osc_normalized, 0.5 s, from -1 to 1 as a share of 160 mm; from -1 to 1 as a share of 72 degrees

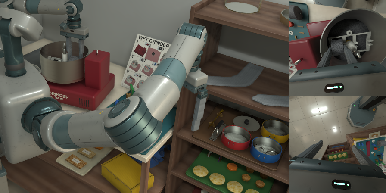R 400 -450 386, 0 0 -100, 0 100 0, 128. L 464 379 207, 0 0 -100, -59 81 0, 50. Base. Camera -260 -1080 1012, 54 66 -53, 80 -60 7

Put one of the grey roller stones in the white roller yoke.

[0.000, 0.000, 0.000, 0.000, 0.000, 0.000, -1.00, -0.003, -0.003, -0.028, 0.000, 0.000, 0.000, 0.47, 0.000, 0.000, 0.000]
